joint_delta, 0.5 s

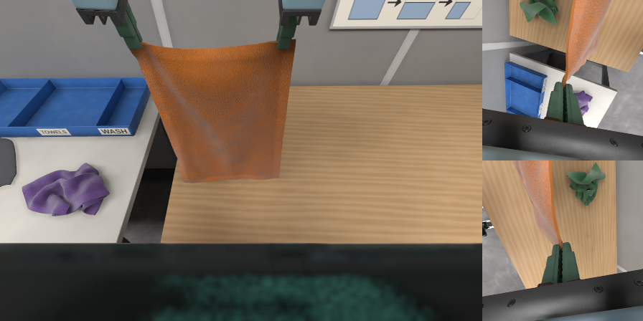R joints 116 22 -78 93 89 -100 -20, 478 -71 1262, 34 1 -94, 94 2 34, 3. L joints 134 36 -103 100 101 -88 -27, 478 178 1262, 34 6 -94, -94 -1 -34, 2. Torso joints 516. Base. Head 0 52. Camera 89 0 1434, 62 0 -79, 0 -100 0

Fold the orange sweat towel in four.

R499502500501500501499501 L500498500499499500501499 B501495500
